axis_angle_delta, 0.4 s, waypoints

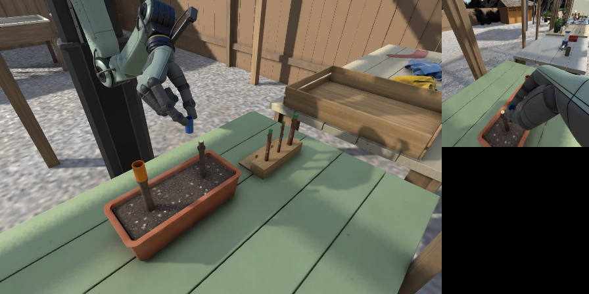R 600 128 235, 53 34 -78, 53 -85 0, 3, tips 19 41 148, 21 73 150, 8 54 76, -14 51 67. Camera 1048 -18 495, -71 37 -60, 46 89 0

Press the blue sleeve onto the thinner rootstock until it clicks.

position: 0.2 -0.6 0.2; rotation: -0.92 0.29 -0.27 0.1; gripper: 0.0; thumb: 0.2 1.5 -0.4; index: 0.2 -1.5 -0.5; middle: 0.0 0.0 0.0; ring: 0.0 -0.1 0.1
